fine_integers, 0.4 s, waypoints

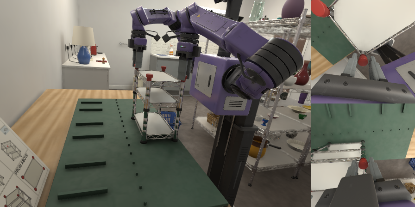R 464 -43 290, 0 0 -100, 21 -98 0, 34. L 306 182 289, 0 0 -100, -65 -76 0, 34. Base. Camera 557 860 407, -21 -93 -32, -98 19 10
46397,-4319,28973,-31217,-3393,38,3370,30598,18242,28905,-29418,10947,5,3408,0,0,0

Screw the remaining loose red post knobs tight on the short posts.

46383,-4288,29015,-25578,-18251,49,3370,30616,18267,28982,-31040,-4745,35,3408,5,0,-2
